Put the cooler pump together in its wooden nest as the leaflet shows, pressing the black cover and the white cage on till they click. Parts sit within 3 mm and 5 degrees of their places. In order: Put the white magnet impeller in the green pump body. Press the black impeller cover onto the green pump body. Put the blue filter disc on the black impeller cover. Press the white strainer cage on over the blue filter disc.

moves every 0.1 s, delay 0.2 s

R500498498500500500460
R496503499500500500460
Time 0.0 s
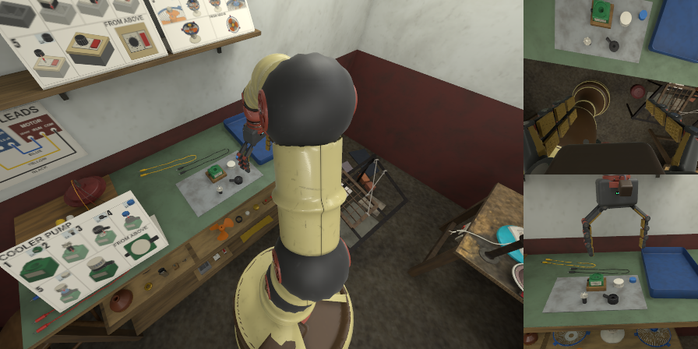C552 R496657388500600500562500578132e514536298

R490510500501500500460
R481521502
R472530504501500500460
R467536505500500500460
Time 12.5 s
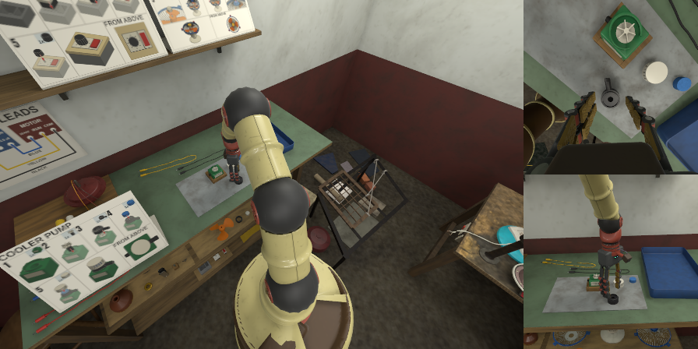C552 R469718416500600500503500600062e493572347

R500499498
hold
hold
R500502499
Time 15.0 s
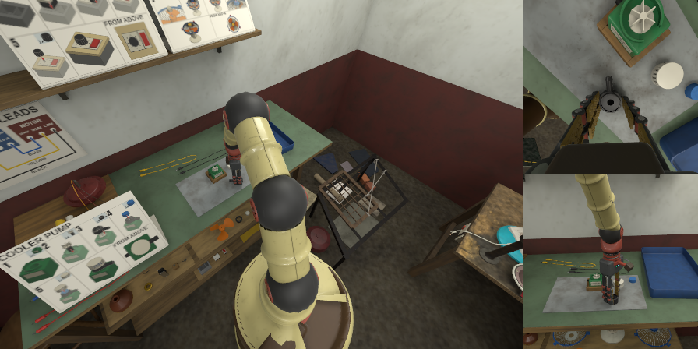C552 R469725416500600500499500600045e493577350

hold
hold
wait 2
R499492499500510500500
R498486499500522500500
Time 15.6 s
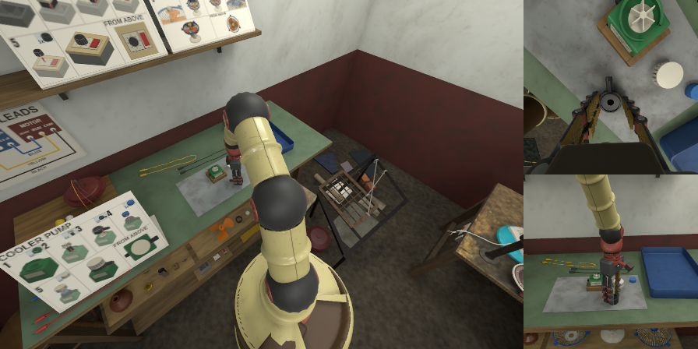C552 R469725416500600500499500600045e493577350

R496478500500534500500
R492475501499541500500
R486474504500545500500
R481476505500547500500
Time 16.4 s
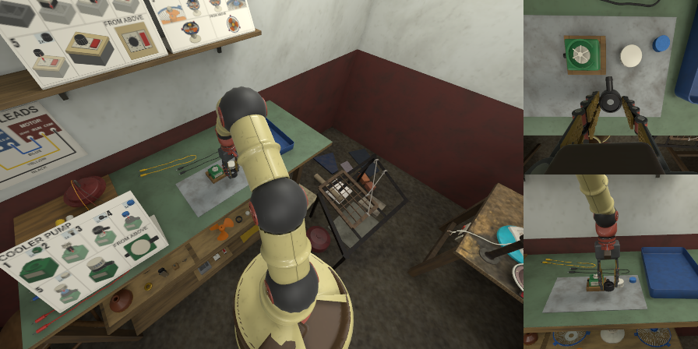C552 R459711419500600500584499555045e489572346

R470493509500547500500
R471496507500547500500
R473496508500547501500
R476497506501546501500
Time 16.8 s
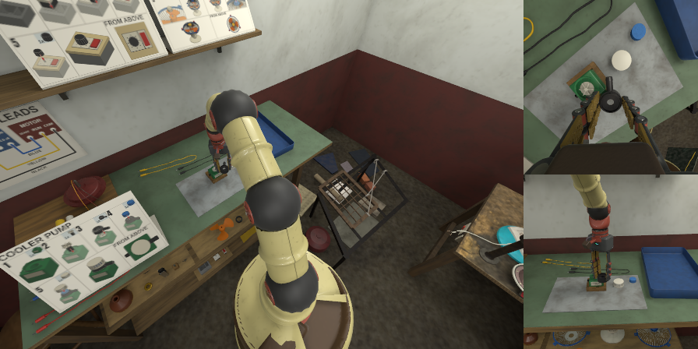C552 R448709423501600500600499492045e483576348

R481498505501542501500
R486498503501536500500
R491498501500526501500
R495498500500516501500
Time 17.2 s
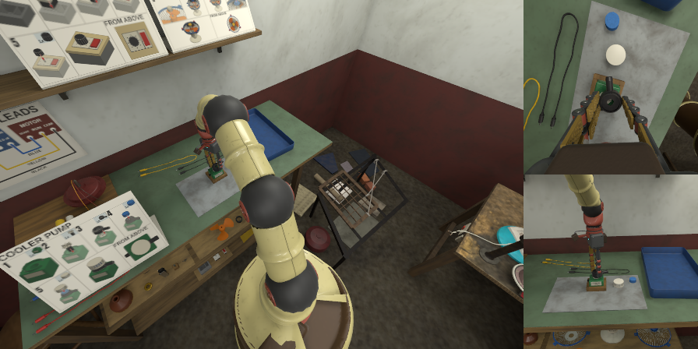C552 R438708426501600500573499431045e479579349

R499498499500508501500
hold
hold
R500498499
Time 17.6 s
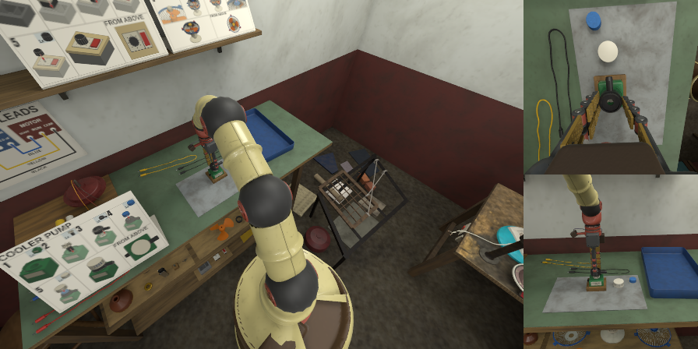C552 R437709426500600500561500421045e479580349

hold
hold
hold
hold
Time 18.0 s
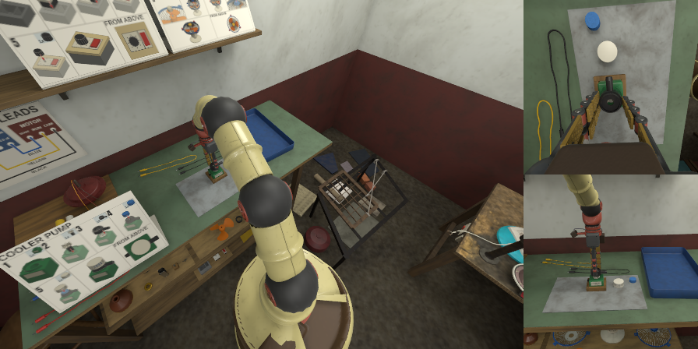C552 R437709427500600500561500421045e479580349

hold
R501499498
R502501498500498499500
R502502498
R501503498
R500503498
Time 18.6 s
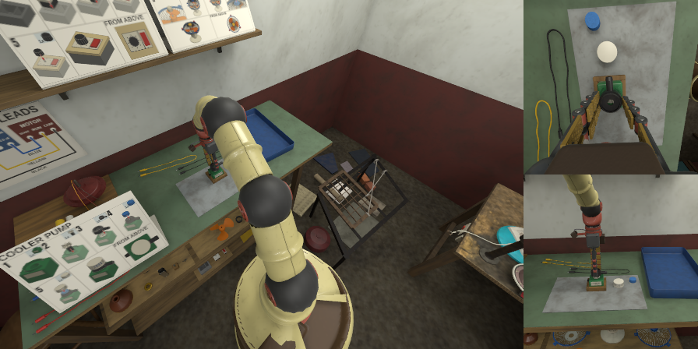C552 R437709426501600500563499422045e479580350

R500503498
R500501499
R500500499
R500500499
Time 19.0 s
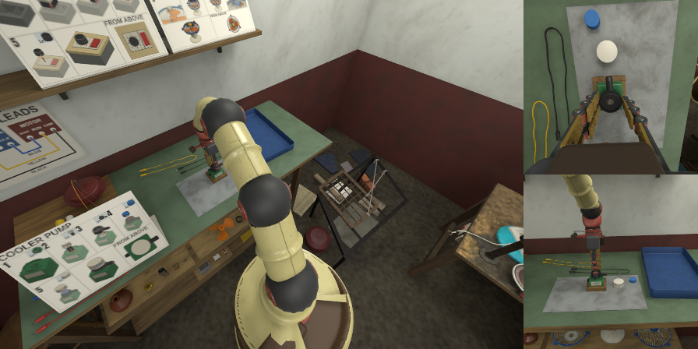C552 R437711426501600499563499422045e478581350

R500501499
R501502498
R501502498
R500501499
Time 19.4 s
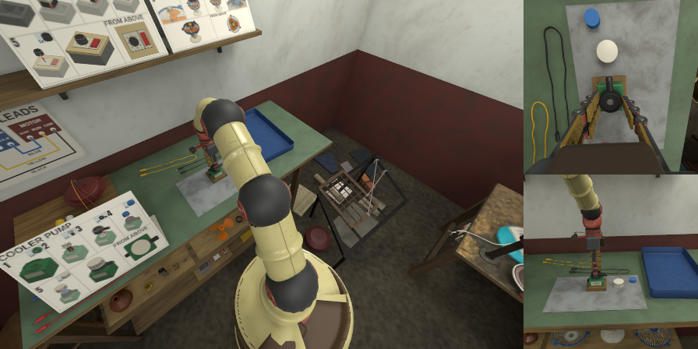C552 R437713426501600500563499422045e478582351

R500502499
R500503499
hold
R500498499
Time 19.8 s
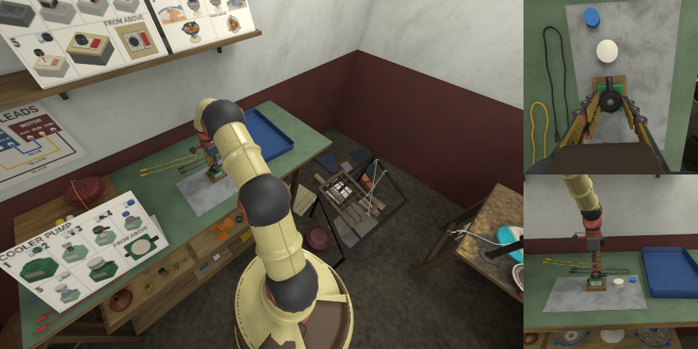C552 R437713427500600500563500422045e478582351

hold
hold
hold
hold
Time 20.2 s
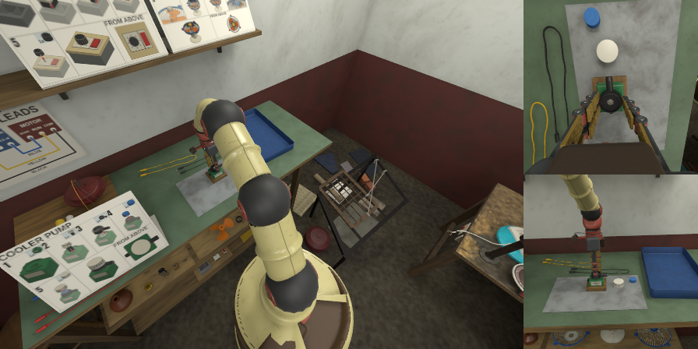C552 R437713427501600499563499422045e478582351

hold
R501498498500500500514
R501498498500500500511
hold
R500498498500500500500
hold
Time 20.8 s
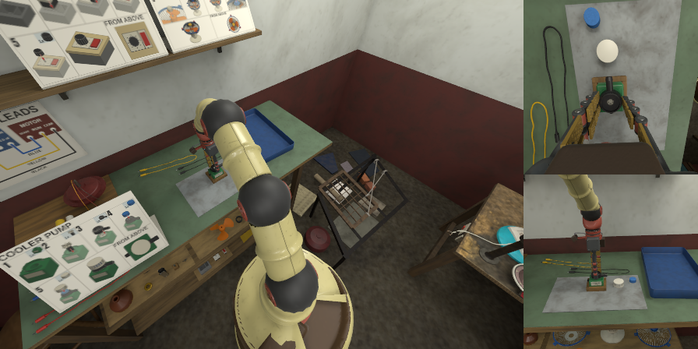C552 R437713426500600500563500422045e478582351

hold
hold
hold
hold
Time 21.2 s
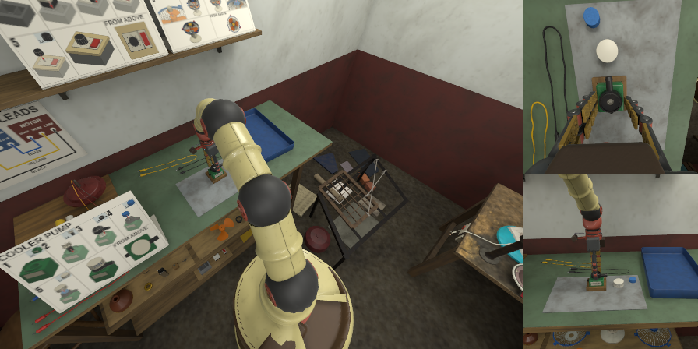C552 R437713426500600500563500422056e478582351

hold
R507498505
R513498513500500500492
R522498523
R527499529
R531499533
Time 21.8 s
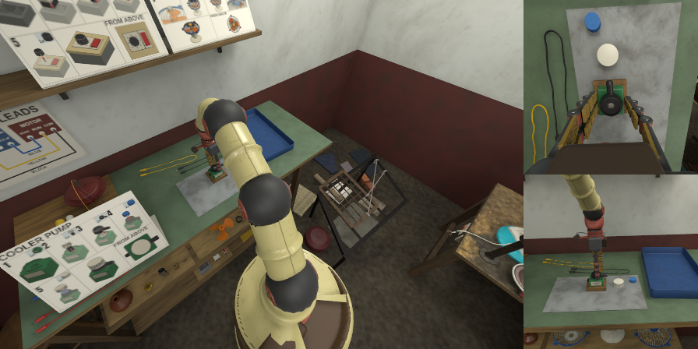C552 R440713430500600500563499422056e480584354

R532499536501500500500
R533501536
R532503535
R529505531
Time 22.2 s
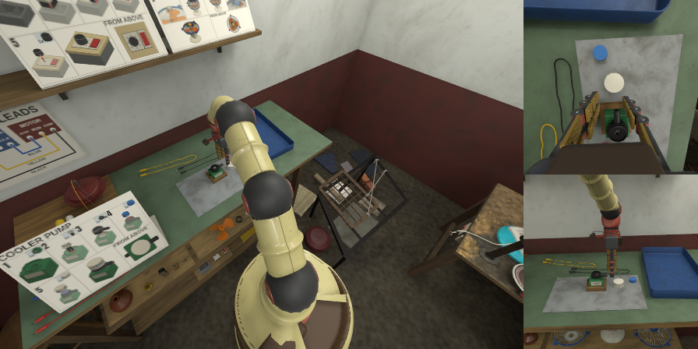C552 R454713446500600499563499422048e487591361

R525508527
R519511519
R513512512
R506508505
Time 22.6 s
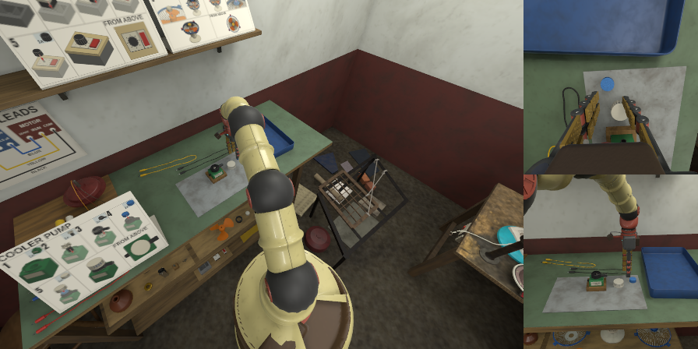C552 R464718458500600499563499422048e491600368

R502504501
hold
hold
hold
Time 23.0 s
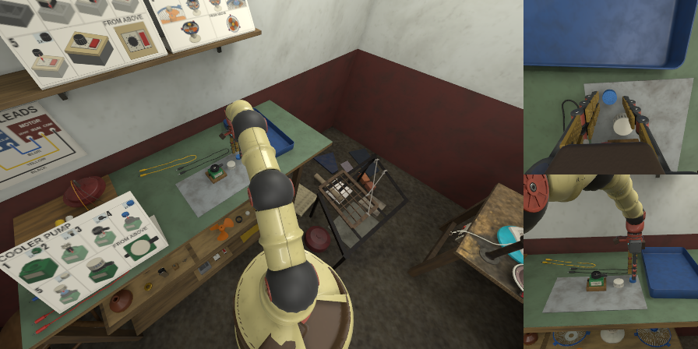C552 R466720459500600499563499422048e492602369

R499501499
R498505500
R499509500
R500510499
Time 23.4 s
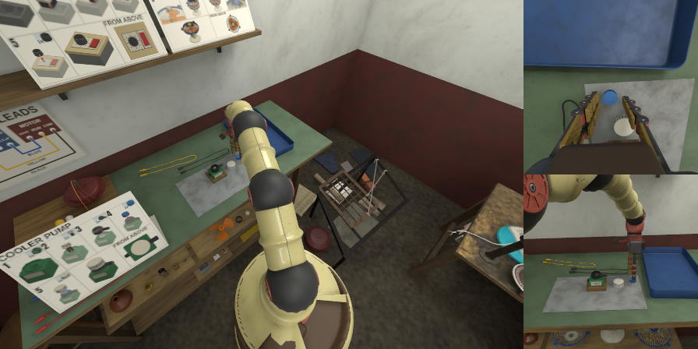C552 R465722460500600500563500422048e492604370

R501507498
R500502498
R500499498
hold
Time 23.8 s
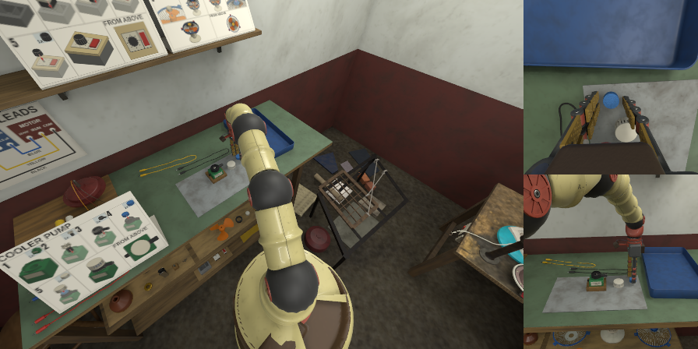C552 R465725460500600500563499422048e492606370

hold
R500498499500500500481
hold
hold
hold
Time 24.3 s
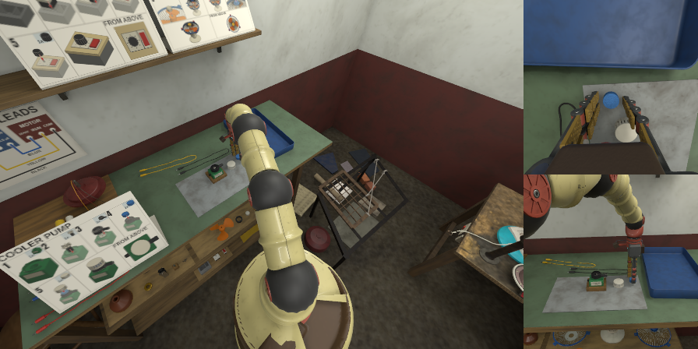C552 R465725460500600500563499422048e491606370

hold
hold
hold
hold
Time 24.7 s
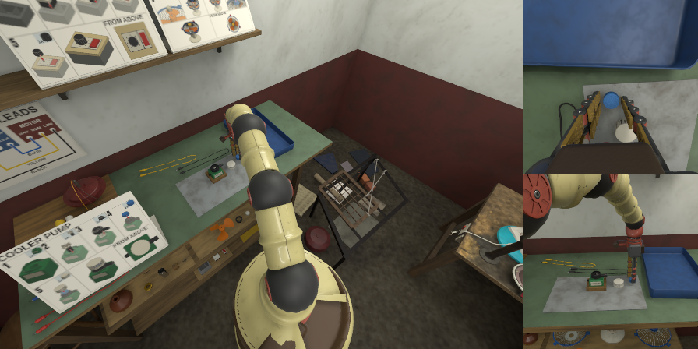C552 R465725460500600500563499422035e491606370

hold
hold
R500488497
R498477495
R491464488
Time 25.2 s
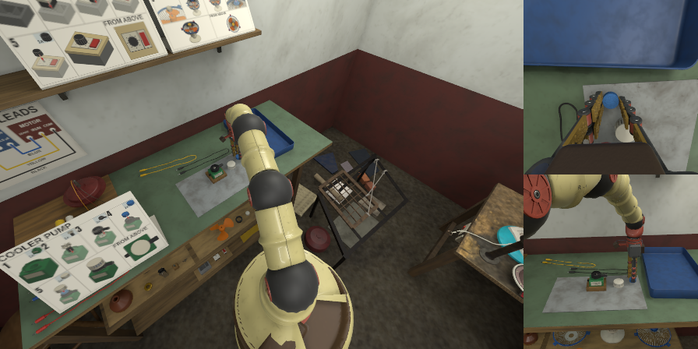C552 R465725460500600499563499422032e492605370

R483461478
R474464468
R468472461
R465482457
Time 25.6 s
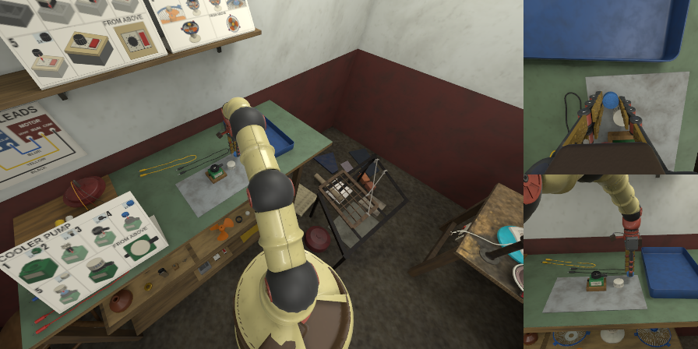C552 R460712454500600500563500422032e489592363

R464488457
R466493459
R470496463
R477497470
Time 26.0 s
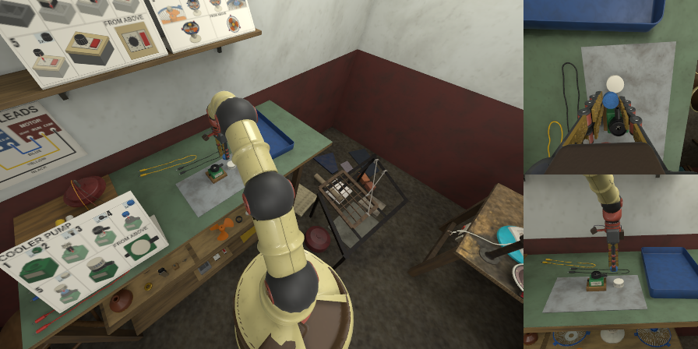C552 R447706438501600500563500422032e483582354

R483498477
R489498486
R494498492
R498498496
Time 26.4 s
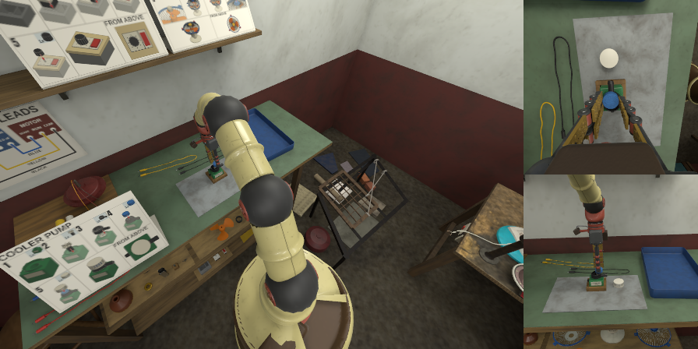C552 R438706427501600500563500422032e479579349

hold
hold
hold
hold
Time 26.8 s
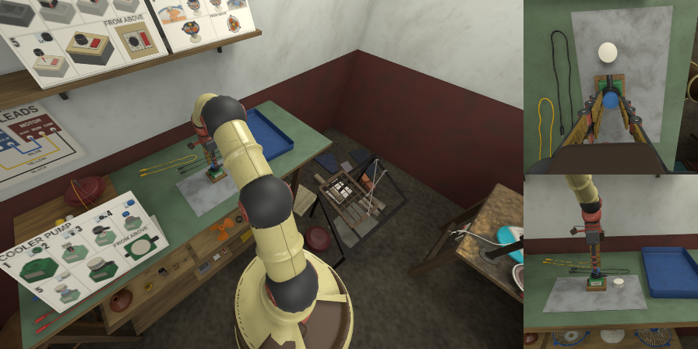C552 R437706426500600500563499422032e479578349

hold
R500499498
R500501498
R500502498
R501502498
R501502499
R501502499
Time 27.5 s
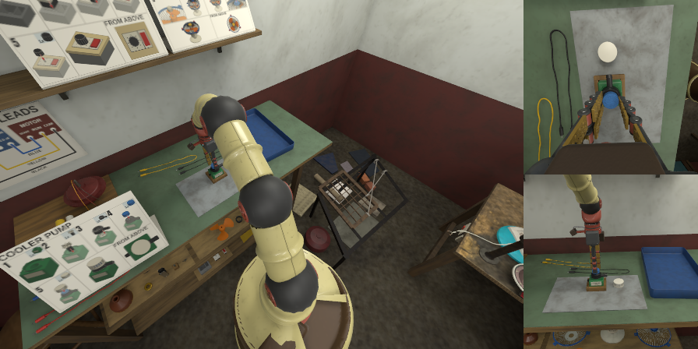C552 R437707426500600500563499422032e479579349

R500501499
R500501498
hold
R500500498
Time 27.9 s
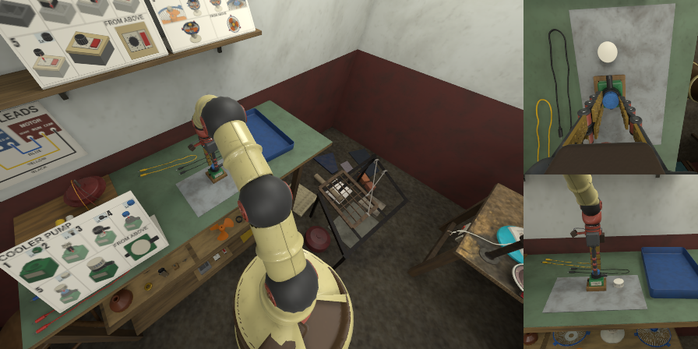C552 R437708426500600500563499422032e479580349

hold
hold
R500499498501500500514
R500499498501500500511
hold
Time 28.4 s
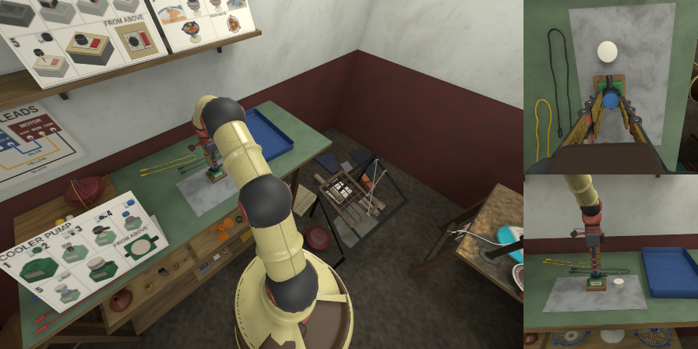C552 R437708426501600500563500422032e478580349

hold
hold
hold
hold
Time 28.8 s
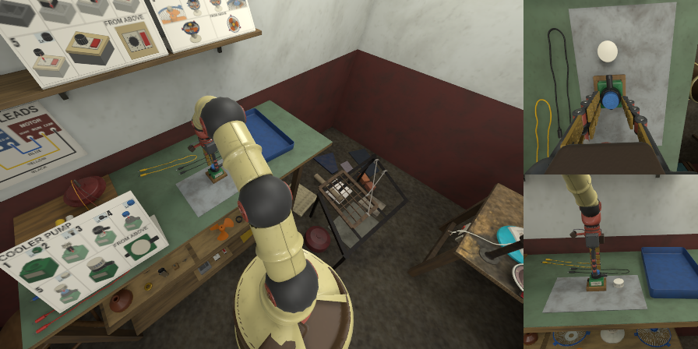C552 R437709426501600500563500422043e479580349

hold
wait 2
R508498505
R518498513500500500520
R529499522
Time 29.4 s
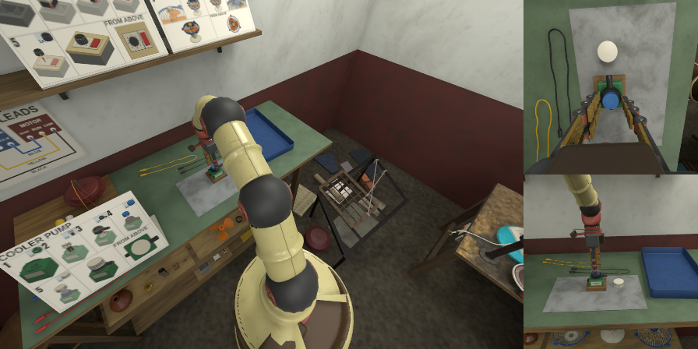C552 R438709427501600500563500422043e479580350

R535502527
R536508528
R532513525
R522517517
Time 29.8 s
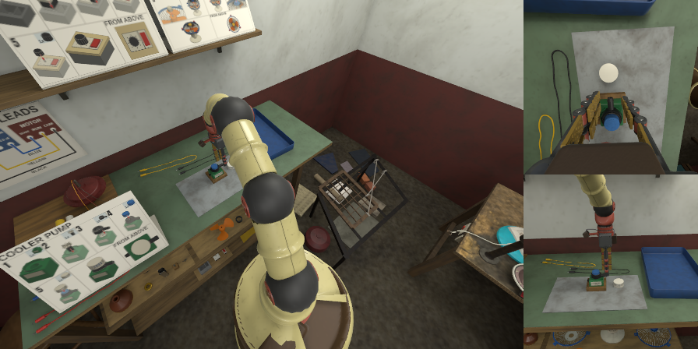C552 R452711439500600500563500422052e485584356

R513517509
R505512502
R502507499
hold
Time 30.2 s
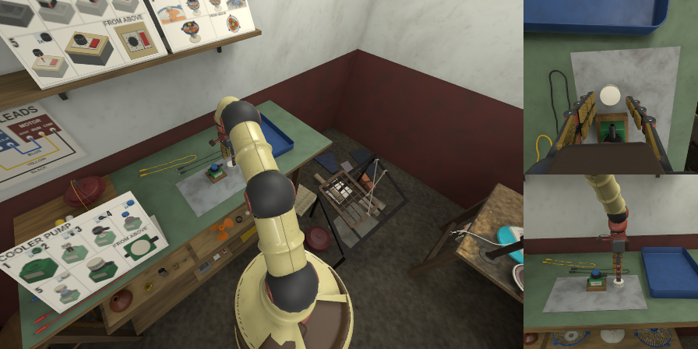C552 R457718442500600499563499422063e487590360

hold
hold
hold
R499503499
R499509499
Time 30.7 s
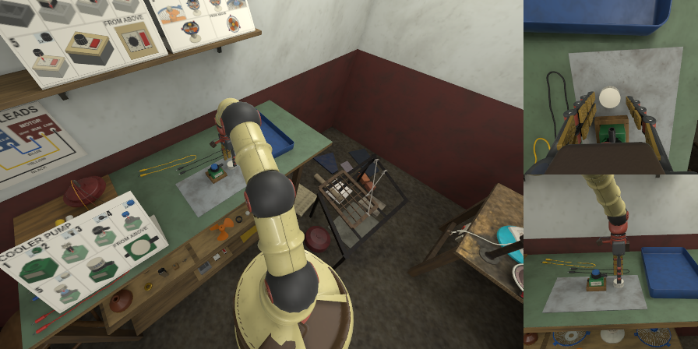C552 R457718443500600500563500422063e487590360

R499515499
R500517499
R500512499
R500506499
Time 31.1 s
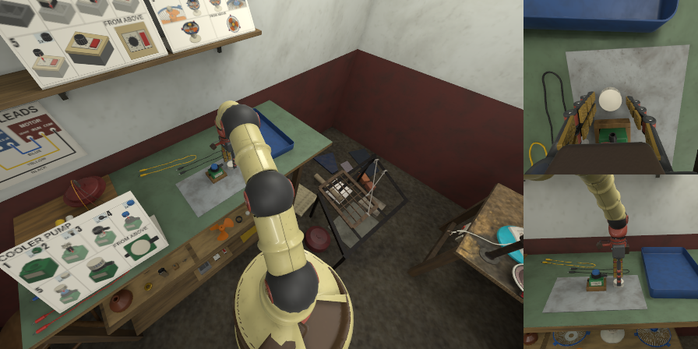C552 R457725443501600500563499422063e487594362

hold
hold
R500498498500500500477
hold
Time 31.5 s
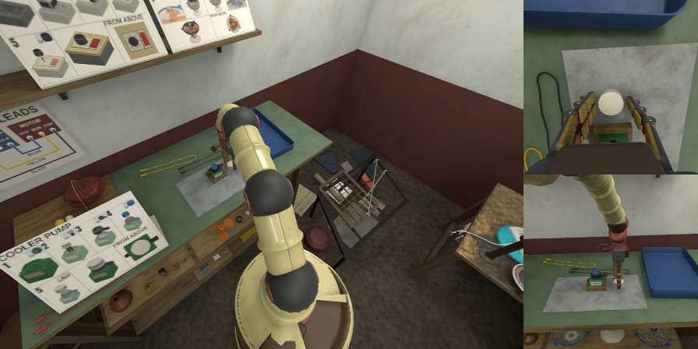C552 R456726443500600500563500422063e486595362

hold
hold
hold
hold
hold
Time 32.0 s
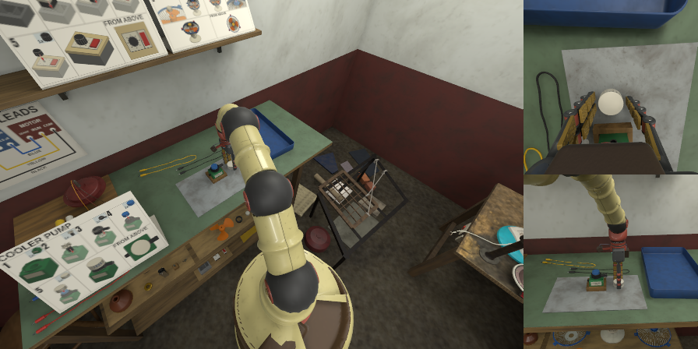C552 R456726443501600500563500422053e486595362

hold
hold
hold
R501498499500500500490
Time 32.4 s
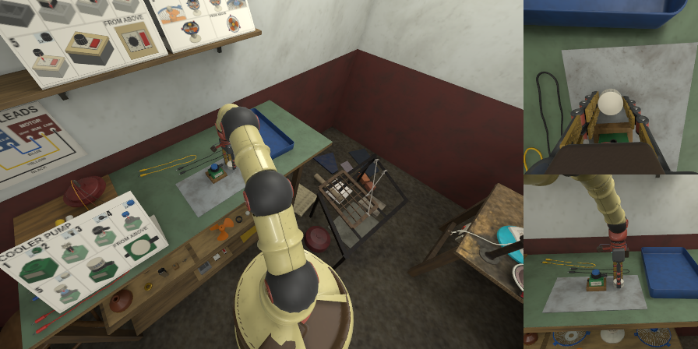C552 R456726443501600500563500422047e486595362

hold
hold
R500498498
hold
